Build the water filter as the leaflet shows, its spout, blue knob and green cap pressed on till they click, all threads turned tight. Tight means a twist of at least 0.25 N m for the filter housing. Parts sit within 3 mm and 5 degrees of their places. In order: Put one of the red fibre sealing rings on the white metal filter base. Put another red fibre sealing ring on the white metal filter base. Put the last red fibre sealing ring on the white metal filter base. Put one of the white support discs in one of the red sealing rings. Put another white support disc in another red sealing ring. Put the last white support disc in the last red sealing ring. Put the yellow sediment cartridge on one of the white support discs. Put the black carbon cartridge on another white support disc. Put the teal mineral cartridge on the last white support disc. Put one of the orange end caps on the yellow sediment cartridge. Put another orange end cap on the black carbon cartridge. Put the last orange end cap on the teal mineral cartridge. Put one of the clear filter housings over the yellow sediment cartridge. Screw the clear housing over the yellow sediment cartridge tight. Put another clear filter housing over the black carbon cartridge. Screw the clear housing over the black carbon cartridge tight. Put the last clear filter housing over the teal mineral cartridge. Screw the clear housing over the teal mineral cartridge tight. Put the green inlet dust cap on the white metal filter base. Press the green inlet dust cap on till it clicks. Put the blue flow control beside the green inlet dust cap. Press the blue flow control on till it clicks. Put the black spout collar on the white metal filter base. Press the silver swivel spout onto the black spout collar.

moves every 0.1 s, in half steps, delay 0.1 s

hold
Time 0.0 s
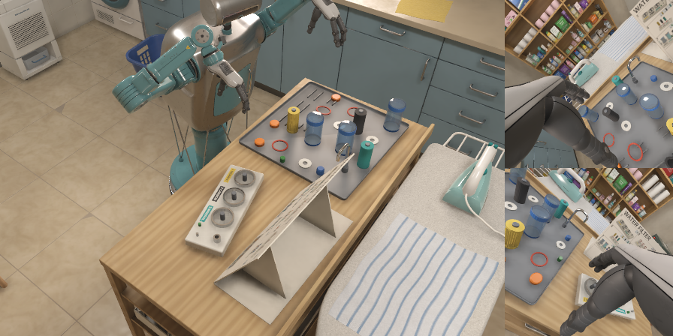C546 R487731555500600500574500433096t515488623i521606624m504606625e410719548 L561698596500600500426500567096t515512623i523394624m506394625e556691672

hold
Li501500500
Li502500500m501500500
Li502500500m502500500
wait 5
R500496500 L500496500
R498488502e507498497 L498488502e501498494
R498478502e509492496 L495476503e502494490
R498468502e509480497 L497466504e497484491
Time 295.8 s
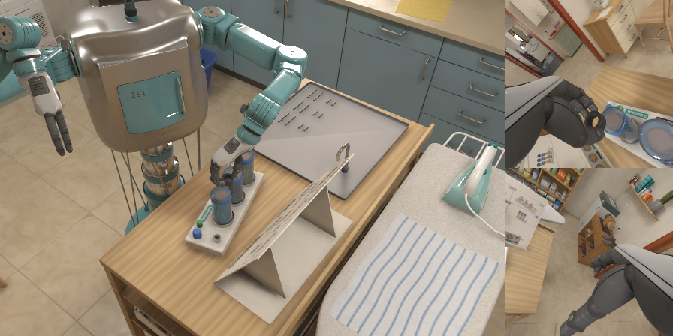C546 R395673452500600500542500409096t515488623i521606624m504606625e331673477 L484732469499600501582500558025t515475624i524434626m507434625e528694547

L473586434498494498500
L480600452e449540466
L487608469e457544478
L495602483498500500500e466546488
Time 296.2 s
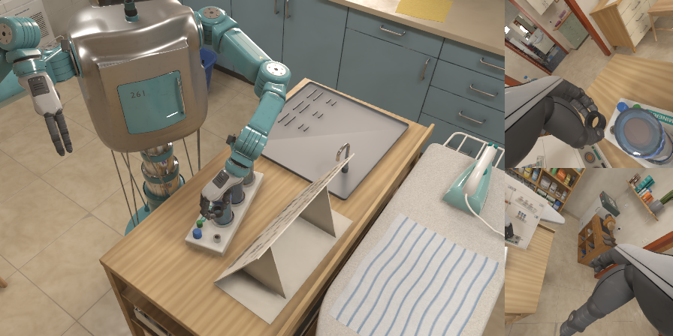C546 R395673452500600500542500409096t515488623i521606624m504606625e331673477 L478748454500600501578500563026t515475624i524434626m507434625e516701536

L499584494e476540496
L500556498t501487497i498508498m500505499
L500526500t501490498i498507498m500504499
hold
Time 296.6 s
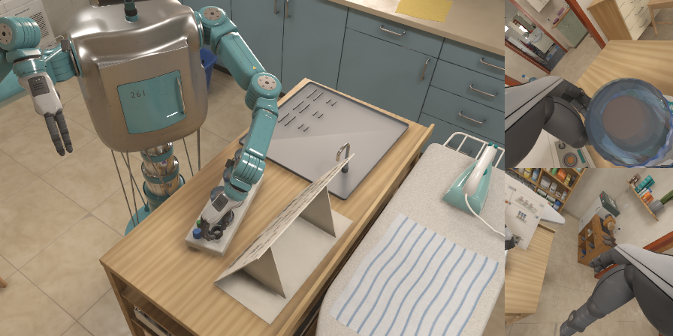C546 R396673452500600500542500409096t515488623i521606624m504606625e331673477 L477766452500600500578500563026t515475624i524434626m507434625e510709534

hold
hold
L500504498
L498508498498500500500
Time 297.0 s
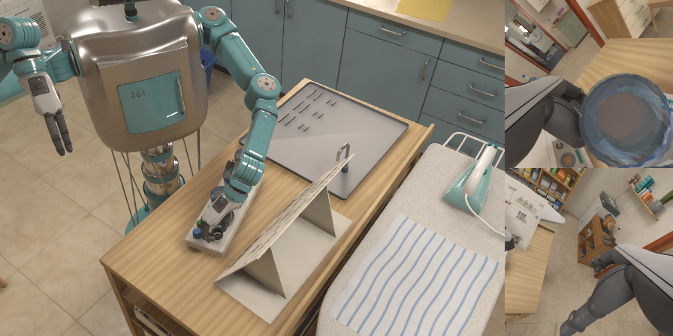C546 R396673452500600500542500409096t515488623i521606624m504606625e331673477 L477766452500600500578500563026t514475624i524434626m507433625e510709534

L498508500
L500508500
L500508500
L500510500
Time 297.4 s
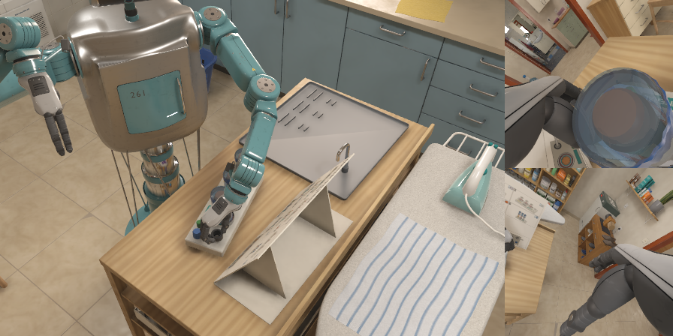C546 R396673452500600500542500409096t515488623i521606624m504606625e331673477 L477768452500600499578501562026t514475624i524434626m507433625e509710534

L500514500
L500516500
L500516500
L500512500
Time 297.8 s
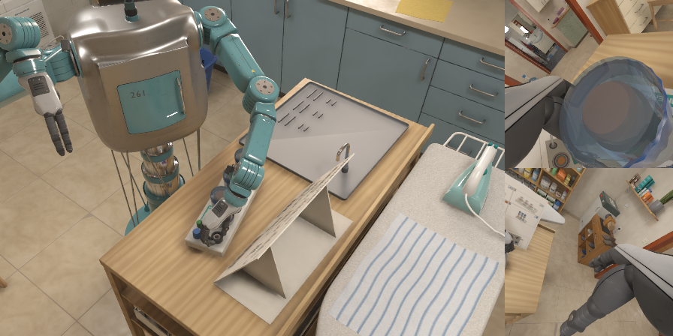C546 R396673452500600500542500409096t515488623i521606624m504606625e331673477 L477771452500600499578501562026t514475624i524434626m507433625e508711534

L500506500
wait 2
Lt501494499i499503499m500502499
L500500500t501500500i500501500m500501500
Lt500501500i500499500m500499500
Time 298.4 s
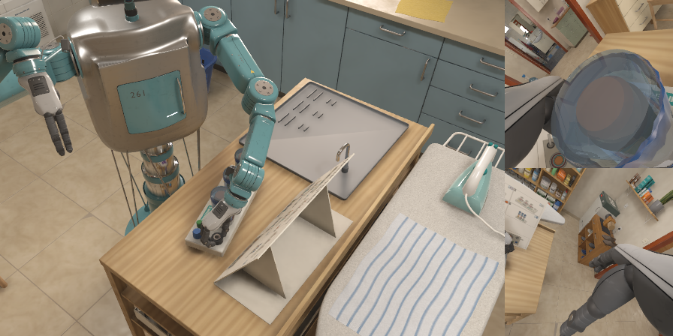C546 R396673452500600500542500409096t515488623i521606624m504606625e331673477 L477772452500600499578501563027t514475624i524434626m507433625e508712534

L500496500t500502500i500498500m500498500
L500482500t500502500i500498500m500497500
L502464500t500503500i500497500m500497500
L509436506t500505500i500492500m500493500
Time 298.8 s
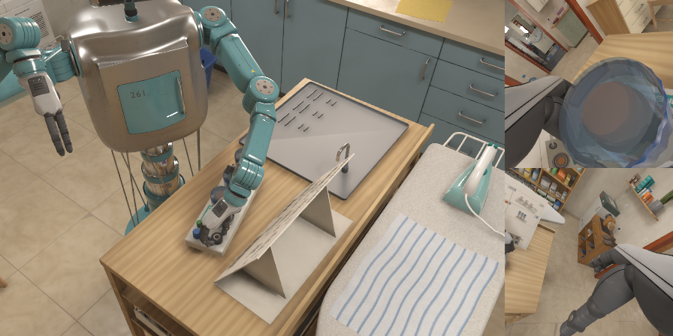C546 R396673452500600500542500409096t515488623i521606624m504606625e331673477 L477770452500600499578501563032t514478624i524432626m507431626e508711534

L518416513500498500500i500493500
L534414524500490500500t501502500e558454529
L548426535502480500500
L557442543502470502500
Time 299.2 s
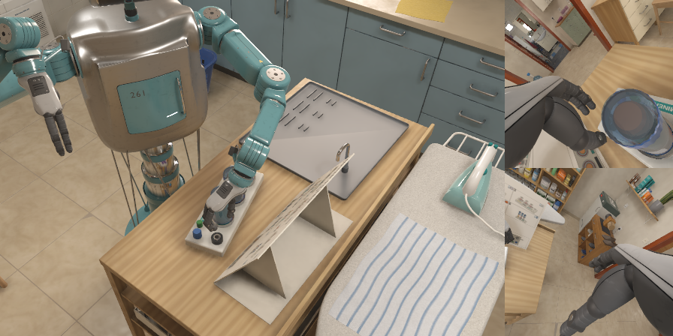C546 R395673452500600500542500409096t515488623i521606624m504606625e331673477 L482753455501600499575500566042t515482624i524424626m507425626e517704538

L561456544502464500500
L567468547502464500500
L568474549502464500500
L570482551502462500500e547478565
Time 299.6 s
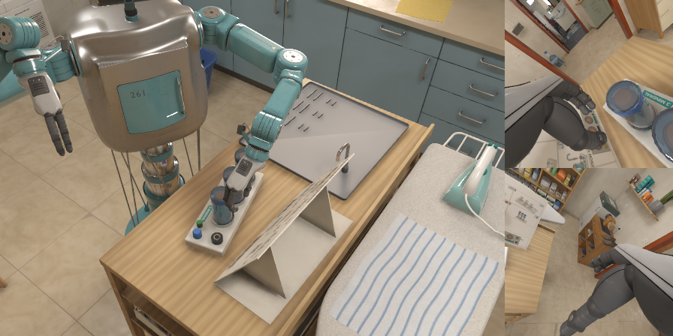C546 R395673452500600500542500409096t515488623i521606624m504606625e331673477 L495745465500600500556500583042t515482624i524424626m507424626e530698550

L570488551502462498500
L572492550502462498500
L572494552502464498500
L572496552502464498500
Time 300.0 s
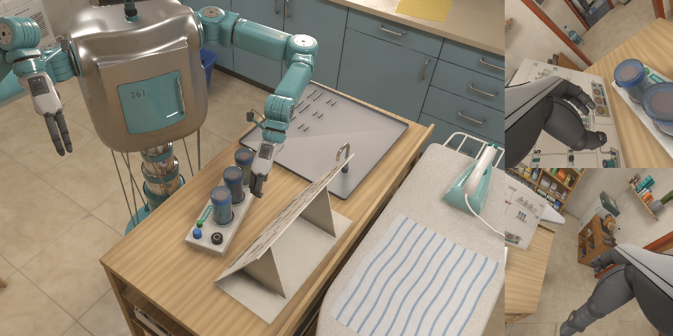C546 R395673452500600500542500409096t515488623i521606624m504606625e331673477 L510742476501600501531499595042t515482624i524424626m507424626e539695565

L570498551500462498500
L570498551500462498500
L572498552502464498500
L572498550502464498500e510488555
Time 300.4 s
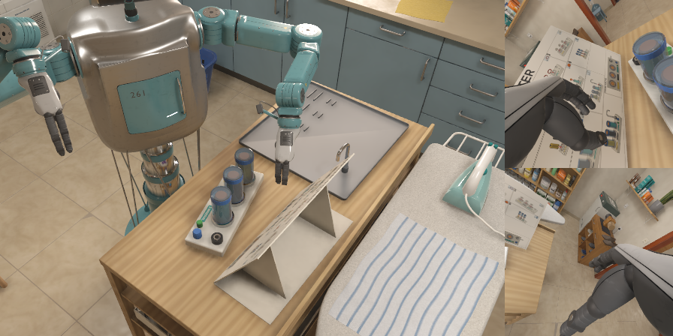C546 R395673452500600500542500409096t515488623i521606624m504606625e331673477 L525741487502600501504498600042t515482624i524424626m507424626e544694579

L572498550500462498500e508488556
L572496552500462498500e506490556
L570498551500464498500
L572498552500464498500
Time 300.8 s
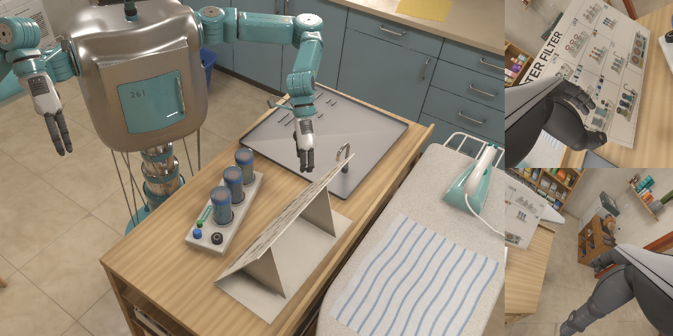C546 R395673452500600500542500409096t515488623i521606624m504606625e331673477 L540741498502600503477498597042t515482624i524424626m507424626e546691591

L572498550500462498500
L572496552500462498500
L570498551500464498500
L570498551503464496500
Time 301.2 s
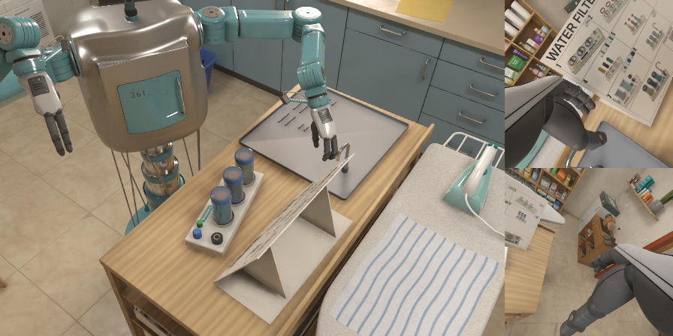C546 R395673452500600500542500409096t515488623i521606624m504606625e331673477 L556740508503600503452499588042t515482624i524424626m507424626e546691600

L572498552503462496500
L572498550501462496500
L568500549499466496500
L554510540500474498500
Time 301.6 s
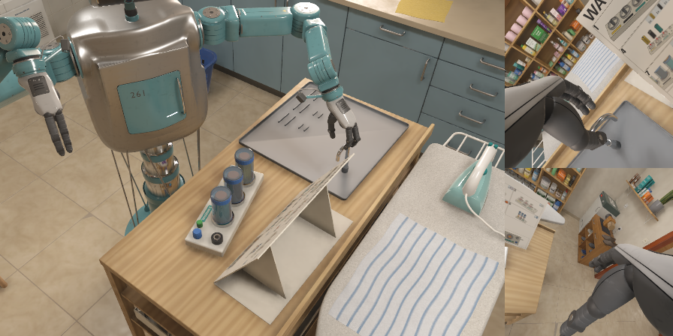C546 R396673452500600500542500409096t515488623i521606624m504606625e331673477 L571740519504600505430499571042t515482624i524424626m507424626e545690607

L538520527500482498500
L518516511
L506506503500496500500
hold
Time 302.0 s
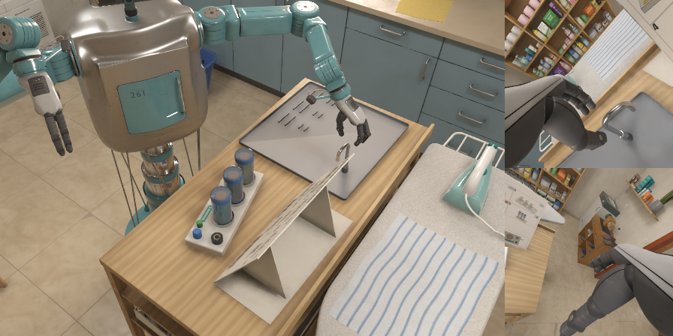C546 R396673452500600500542500409096t515488623i521606624m504606625e331673477 L577743524504600505423500563042t515482624i524424626m507424626e545690610

hold
hold
L500522500500502498500t500494500i500506500m500506500
L500544502
L502556502t500494500i500506500m500506500
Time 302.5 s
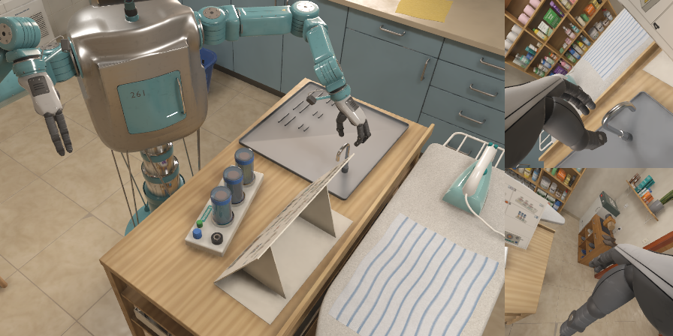C546 R395673452500600500542500409096t515488623i521606624m504606625e331673477 L577744524504600505422500563040t515481624i524425626m507426626e545691610

L502554502i500502499m499502499
L502544502t500493499i500505499m499504499
L502530502t500499500i500502500m500501500
L502516502t500495499i500504500m500503500
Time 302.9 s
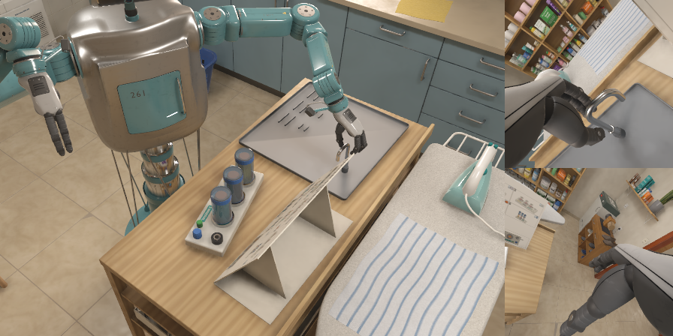C546 R396673452500600500542500409096t515488623i521606624m504606625e331673477 L578755525505600505423500563027t515474624i524432625m506431625e545693609

Lt500502500i500499500m500499500
hold
Lm500499500
hold
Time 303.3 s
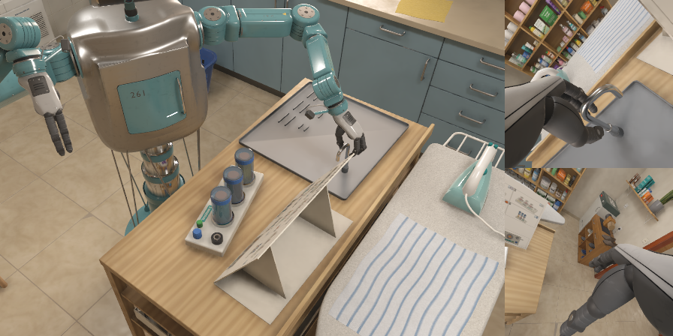C546 R396673452500600500542500409096t515488623i521606624m504606625e331673477 L578757525505600505423500563025t515473624i524433625m506432625e545693609

Lt500496500i500504500m500504500
hold
Li500504500m500504500
Lt500497500i500504500m500504500
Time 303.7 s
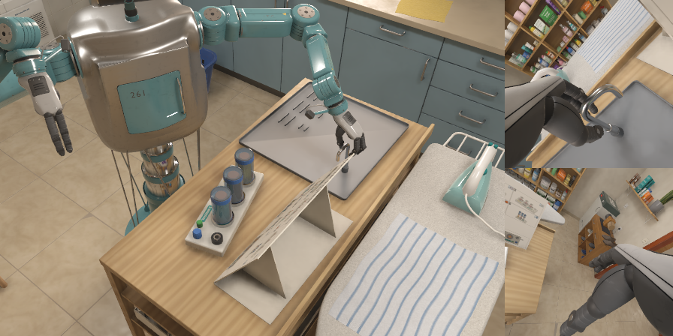C546 R396673452500600500542500409096t515488623i521606624m504606625e331673477 L578757525505600505423500563020t515471624i524436625m506435625e545693609

Lt500497500i500504500m500504500
Li500504500m500504500
Lt500497500i500504500m500504500
Lt500497500i500504500m500504500
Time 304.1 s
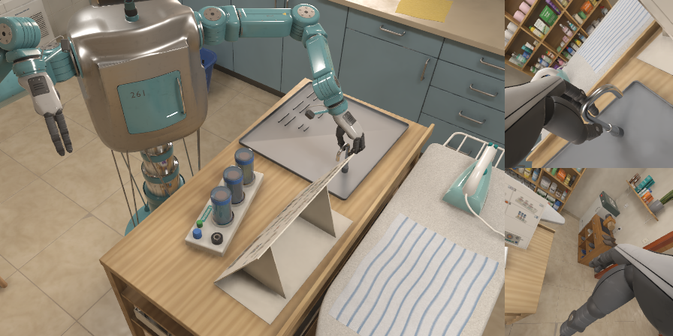C546 R396673452500600500542500409096t515488623i521606624m504606625e331673477 L578757525505600505423500563012t516468624i524440625m506440625e545693609

Lt499497500i500505500m500504500
Lt499497500i500505500m500505500
Lt500496500i500505500m500505500
Lt500501500i500501500m500505500
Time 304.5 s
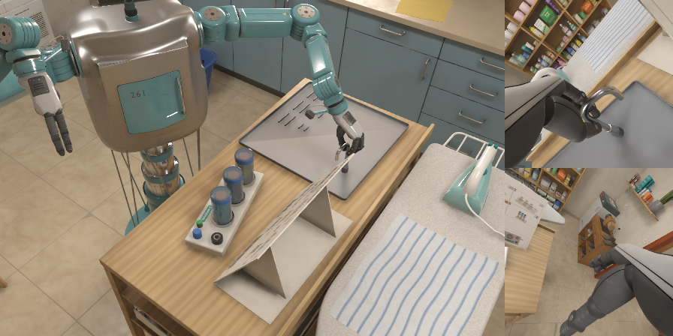C546 R395673452500600500542500409096t515488623i521606624m504606625e331673477 L578757525505600505423500563005t515465624i524445626m506445625e545693609

Lt501497499i499502499m500501499
Lt501490497i498504498m500502498
Lt501485495i498506498m500503497
Lt501489497i499505498
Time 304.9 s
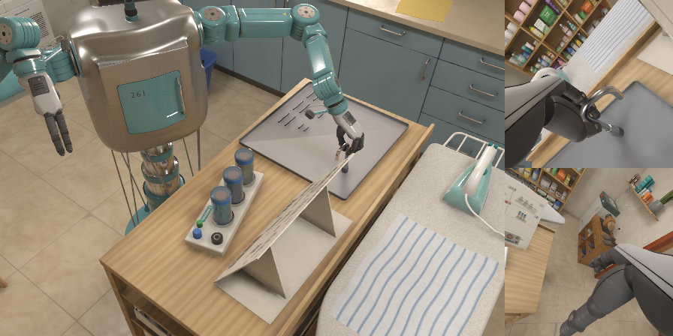C546 R396673452500600500542500409096t515488623i521606624m504606625e331673477 L578757525505600505423500563003t515464624i524446625m506446625e545693609

L500492500i499506498m500505498
L500478500
L498464498t501490497m499505498
L498456498
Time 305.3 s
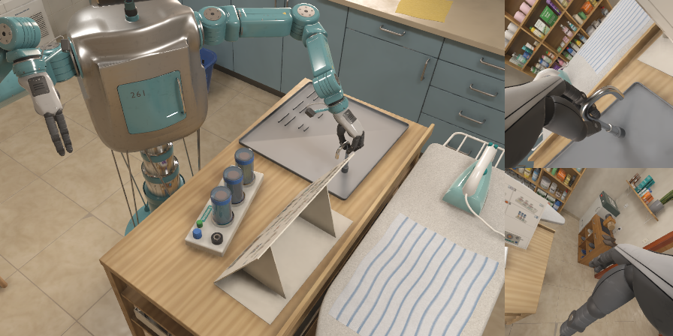C546 R396673452500600500542500409096t515488623i521606624m504606625e331673477 L578754525505600505423500563002t515463624i524446625m507446625e545693609

L489450492t501488496i498507497m499505497
L477444482500496500500t501487495m500506497e504484489
L453446465500494500500t501486495i498508497
L430458449500494502500
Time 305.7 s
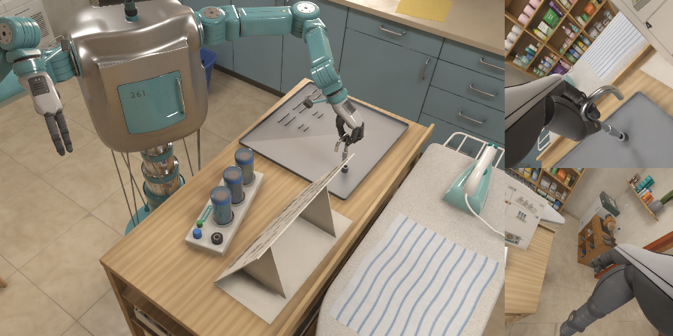C546 R396673452500600500542500409096t515488623i521606624m504606625e331673477 L574743522505600505421501562001t515462624i524446625m506447625e545691609

L414476438500494502500
L408488435498492502500
L407494432498492500500
L407498432500492500500
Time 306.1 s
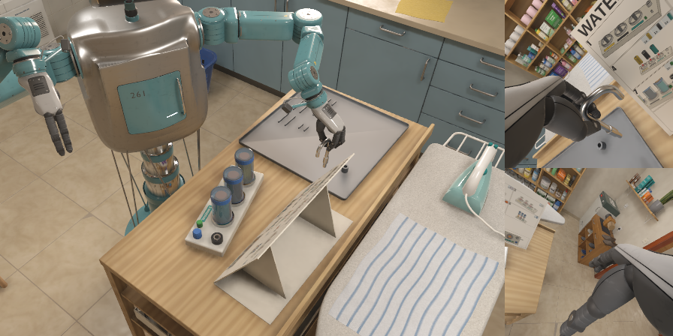C546 R396673452500600500542500409096t515488623i521606624m504606625e331673477 L556739509504600504418501558001t515462624i524446625m507447625e546690597

L407498432500492502500
L407498432498492502500
L407498432498494502500e473500402
L407498432498494502500e465498400
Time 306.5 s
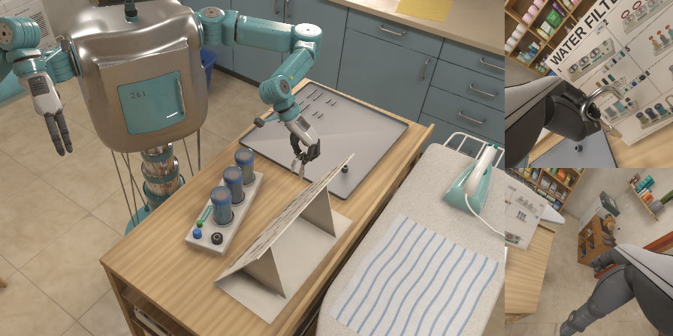C546 R396673452500600500542500409096t515488623i521606624m504606625e331673477 L537738495503600503415501553001t515462624i524446625m507447625e544692577

L407498432498492502500e457500401
L406500434498492502500e449504401
L407498432498492500500e442500406
L407498432498494500500
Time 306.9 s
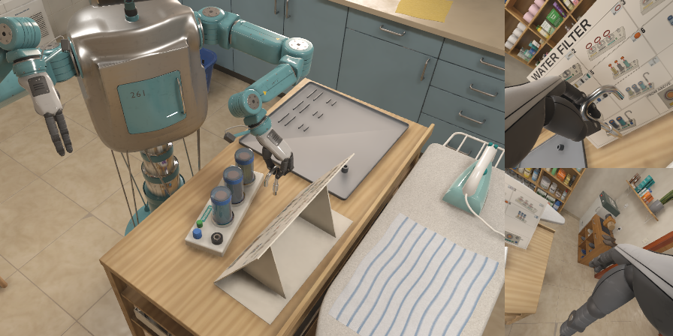C546 R396673452500600500542500409096t515488623i521606624m504606625e331673477 L517738481502600502412500548001t515462624i524446625m507447625e535692556

L407496432498494502500
L406498434498492502500
L406498434498492502500
L406498434498494502500
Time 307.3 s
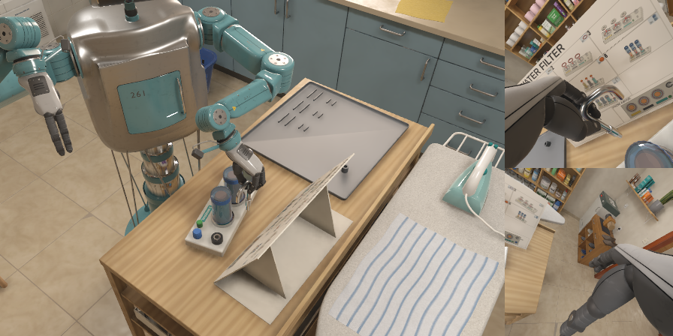C546 R396673452500600500542500409096t515488623i521606624m504606625e331673477 L497737466501600501410501543001t515462624i524446625m507447625e520693538

L412504437498494502500e403490442
L423512445498494500500e405494452
L442520459498496500500
L466532476498496502500
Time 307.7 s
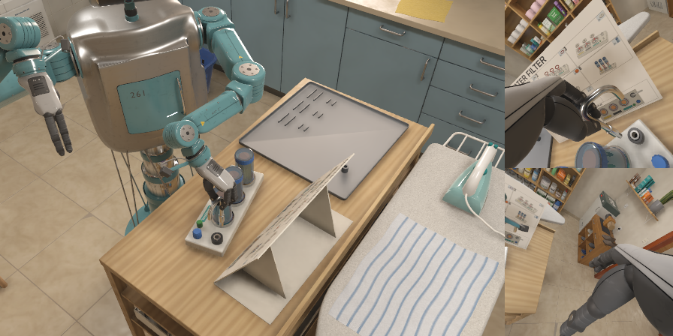C546 R395673452500600500542500409096t515488623i521606624m504606625e331673477 L480739454501600501408500539001t515462624i524446625m507447625e499692525

L486530487
hold
hold
hold
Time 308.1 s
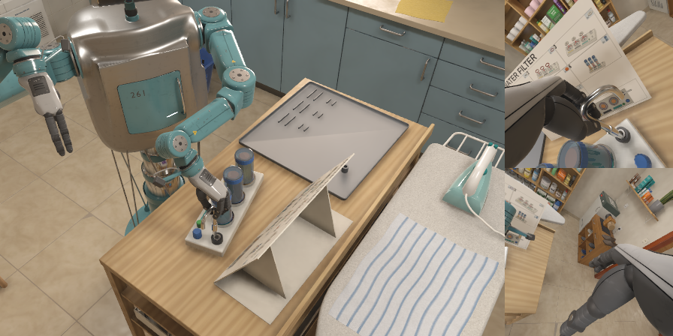C546 R396673452500600500542500409096t515488623i521606624m504606625e331673477 L476743452500600500407500538001t515462624i524446625m507447625e493695523

L500502502499496496500
L498506502496492491500
L496506501496488491500
L498506502496488491500
hold
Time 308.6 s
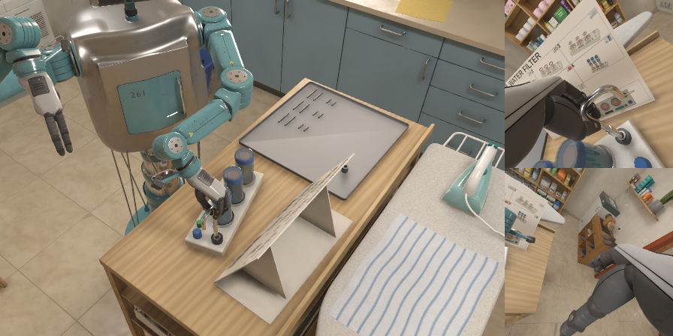C546 R396673452500600500542500409096t515488623i521606624m504606625e331673477 L476744452505600498406505533001t515462624i524446625m507447625e490696523

L500502500498498498500
hold
hold
hold
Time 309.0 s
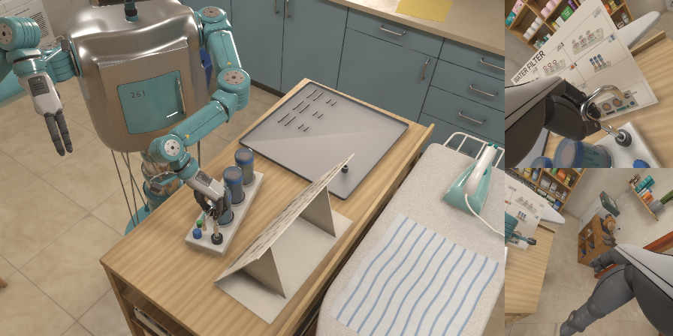C546 R396673452500600500542500409096t515488623i521606624m504606625e331673477 L476745452507600497405508530001t515462624i524446625m507447625e489696522

L500500500502502500500
L500502498502504500500
L500506498
L500510500
L500512500
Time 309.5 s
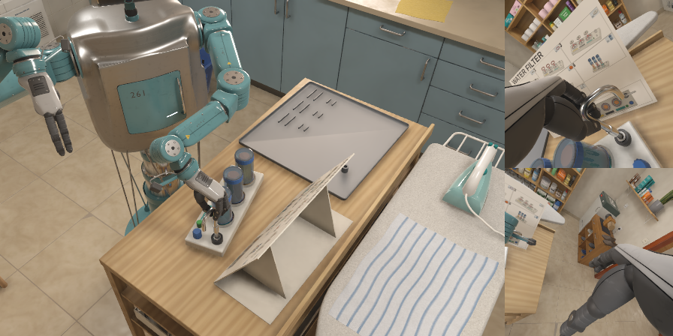C546 R396673452500600500542500409096t515488623i521606624m504606625e331673477 L476745452507600497405507532001t515462624i524446625m507447625e489696522

L500512500
L500512500
L500512500
L500512500
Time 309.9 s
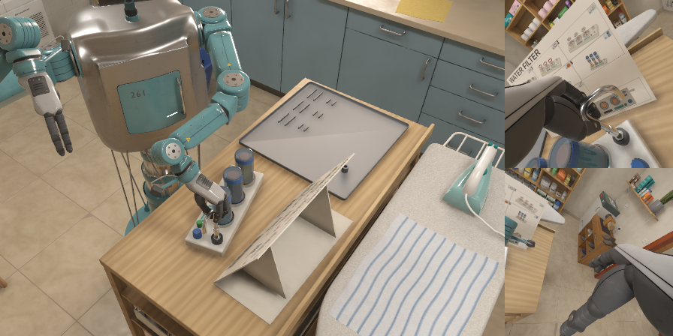C546 R396673452500600500542500409096t515488623i521606624m504606625e331673477 L476748452507600497405507532001t515462624i524446625m507447625e489698522

L500508500
L500504500
hold
hold
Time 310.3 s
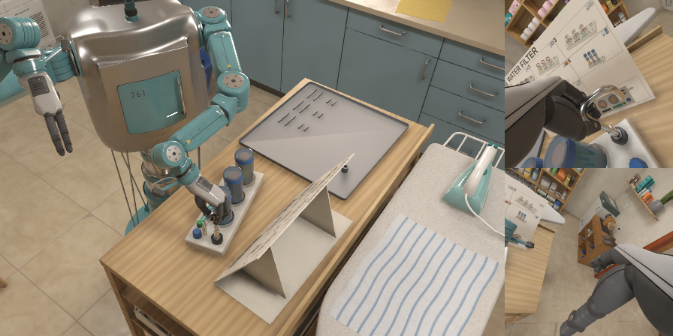C546 R396673452500600500542500409096t515488623i521606624m504606625e331673477 L476750452507600497405507532001t515462624i524446625m507447625e489699523

hold
Lt502487496
hold
hold
hold
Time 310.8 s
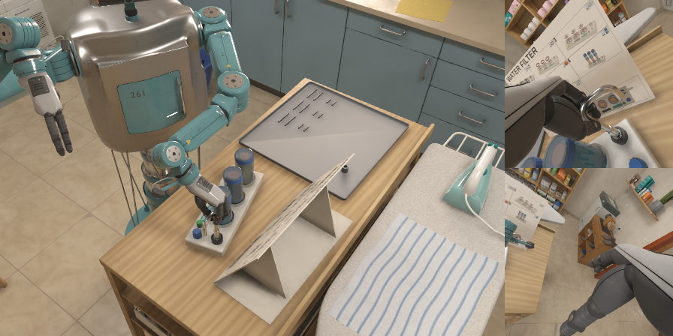C546 R396673452500600500542500409096t515488623i521606624m504606625e331673477 L476750452507600497405507532001t515462624i524446626m507447625e489699523

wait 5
L500502500
L500504502
L498508502
L500514502
L498520502502500500500
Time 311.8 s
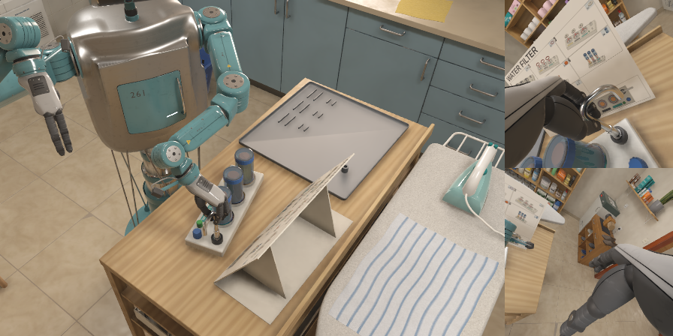C546 R395673452500600500542500409096t515488623i521606624m504606625e331673477 L476750452507600497405508532001t515462624i524446626m507447625e489699523

L498526502
L498530502
L500532502
L500532502m500502500
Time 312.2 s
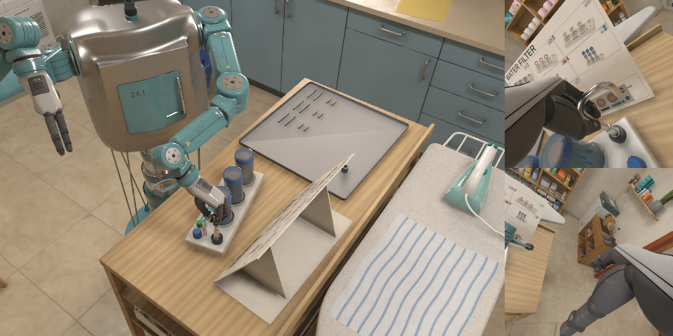C546 R395673452500600500542500409096t515488623i521606624m504606625e331673477 L476752452507600497405508531000t515461624i525446626m506449623e488700523

L500530502m500499501
Lm501496502
L500520502t502490497i498506498
Lm501495503
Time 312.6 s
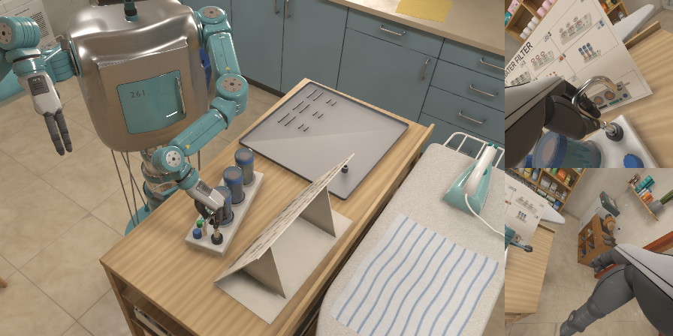C546 R395673452500600500542500409096t515488623i521606624m504606625e331673477 L476755452507600497405508532000t516460623i525446626m506451622e488702523

hold
hold
L502522502
L502528502
L504532501
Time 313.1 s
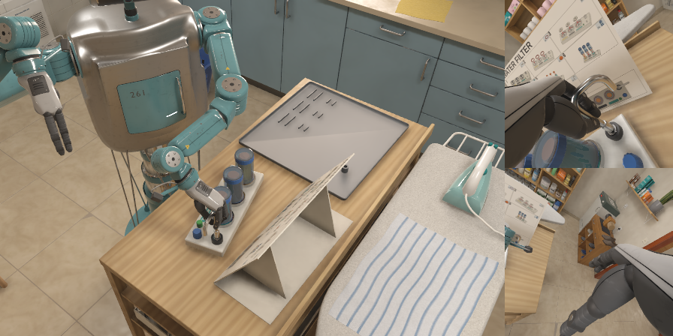C546 R395673453500600500542500409096t515488623i521606624m504606625e331673477 L475755452507600497405508532000t516458623i525444626m506449623e488702523

L504530501
L502526502
hold
hold
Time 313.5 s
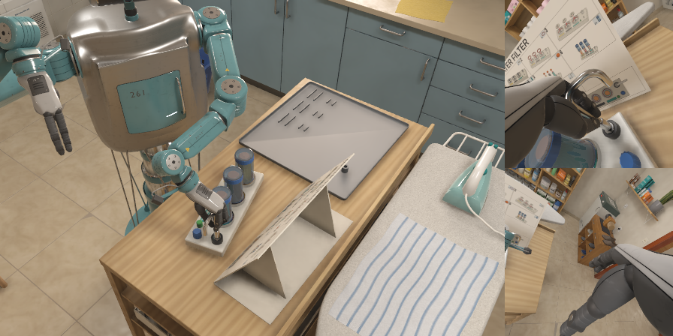C546 R395673453500600500542500409096t515488623i521606624m504606625e331673477 L475758452507600497405508532000t517458623i525444626m506449623e487703523

hold
L504524501
L504530501
L502532502
L502530502
